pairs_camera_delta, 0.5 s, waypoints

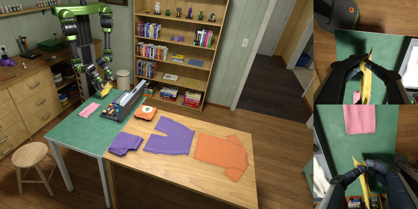R -560 -139 1824, -6 81 58, -94 -24 24, 0, tips 0 -5 142, 12 7 145, -12 7 145. L -501 -230 1956, -5 81 59, 94 24 -24, 0, tips 0 4 142, 12 -8 145, -12 -7 145. Base. Camera 1895, 6 -81 -58

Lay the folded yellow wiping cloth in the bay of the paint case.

R: position x=+195 y=+27 z=-53 rotation rx=+0.0 ry=+0.1 rz=+0.0 thumb thumb_x=+0 thumb_y=+19 thumb_z=-11 index index_x=+0 index_y=-15 index_z=-7 middle middle_x=+0 middle_y=-16 middle_z=-8 | L: position x=+193 y=+25 z=-52 rotation rx=+0.0 ry=-0.1 rz=+0.0 thumb thumb_x=+0 thumb_y=-18 thumb_z=-11 index index_x=+0 index_y=+16 index_z=-8 middle middle_x=+0 middle_y=+16 middle_z=-8 | base forward=+0 left=+0 turn_left=+0.0
